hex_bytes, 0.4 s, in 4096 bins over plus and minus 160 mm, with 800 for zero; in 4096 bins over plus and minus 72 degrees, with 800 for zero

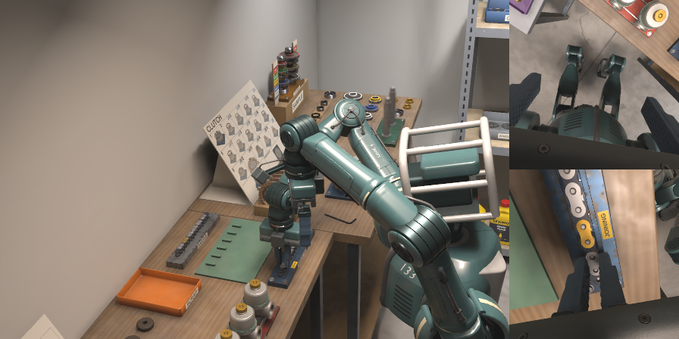R 12 1094 1464, 0 100 0, 93 0 -36, 12. L 52 769 1156, 0 100 0, -4 0 100, 110. Base. Camera 1140, -3 48 88, 100 6 0

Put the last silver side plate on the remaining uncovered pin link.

80180280C800800800CCD800800800800800800000800800800
